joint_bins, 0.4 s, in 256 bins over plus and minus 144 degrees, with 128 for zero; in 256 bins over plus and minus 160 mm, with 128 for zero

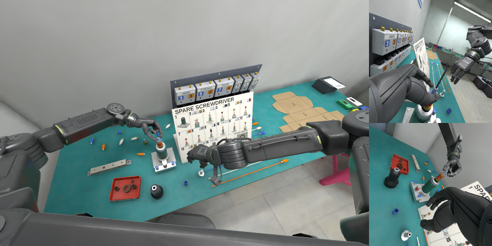R joints 82 40 -118 133 30 -45 56, 343 -27 166, 0 0 -100, 50 87 0, 31, tips 13 18 105, 20 61 105, 5 61 105, -8 34 56, -18 33 50. L joints 53 53 -77 83 145 -63 -30, 430 145 201, -67 -58 -47, -65 76 -1, 8, tips 13 -25 105, 13 -55 105, 5 -37 62, -8 -34 55, -18 -33 50. Torso joints 787. Base. Head 4 52. Camera 129 6 700, 61 5 -79, 8 -100 0

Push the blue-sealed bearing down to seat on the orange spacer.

128 128 128 128 128 128 128 97 128 128 128 128 128 128 128 128 128 128 128 128 128 128 128 123 128 133 127 130 127 121 0 128 124 126 129 132 127 128 128 128 128 128 128 128 128 127 128 128 128 128 128 128
